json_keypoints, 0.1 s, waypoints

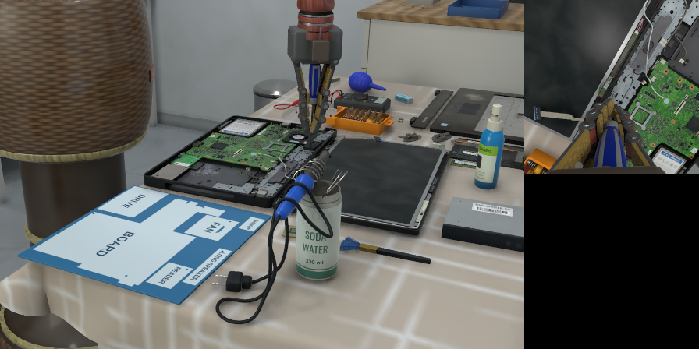R 538 -272 73, -1 0 -100, -99 -15 1, 11. Base. Camera 416 -1443 457, 2 92 -39, 100 -2 1
{"arm": {"points": [538.2, -271.9, 192.7, 552.7, -269.7, 72.6, 522.4, -274.2, 72.8]}, "base": [0.0, 0.0, 0.000]}

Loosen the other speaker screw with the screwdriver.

{"arm": {"points": [538.5, -271.1, 193.1, 547.5, -276.5, 73.1, 528.2, -265.3, 73.2]}, "base": [0.0, -0.1, 0.000]}
